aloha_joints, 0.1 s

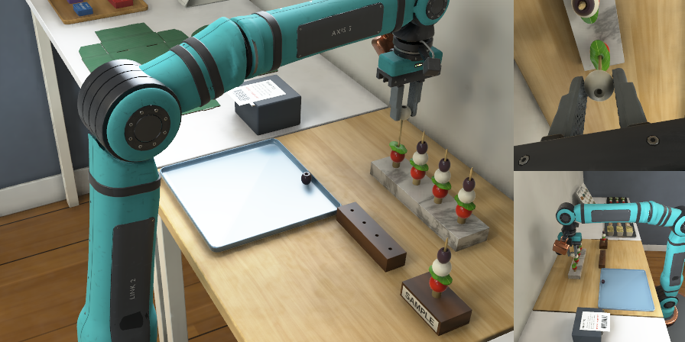R joints -7 3 87 0 91 -83, 681 74 157, 0 0 -100, -100 -1 0, 27. Camera -93 -864 834, 37 74 -57, 90 -44 0
[-0.120, 0.048, 1.512, -0.002, 1.580, -1.456, 0.24]

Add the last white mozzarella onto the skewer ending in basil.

[-0.121, 0.045, 1.570, -0.002, 1.524, -1.455, 0.23]
